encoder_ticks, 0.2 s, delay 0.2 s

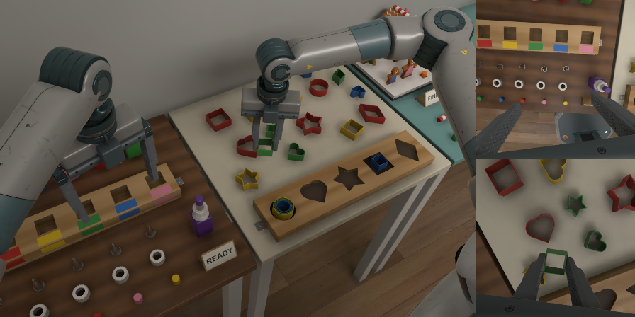R joints 105 37 -103 102 -80 84 -74, 612 -192 83, 1 0 -100, -69 -73 -1, 38. L joints 115 36 -92 95 111 -101 61, 594 195 253, 0 0 -100, 0 -100 0, 128. Torso joints 570. Base. Camera 147 314 865, 47 -42 -78, -65 -76 2
3244,2474,879,3203,1141,2999,1203,38,3358,2461,1002,3130,3317,901,2737,128,570,0,0,2048

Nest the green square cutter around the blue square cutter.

3288,2649,848,3384,1133,3009,1511,35,3358,2460,1002,3129,3316,900,2737,128,569,0,0,2048
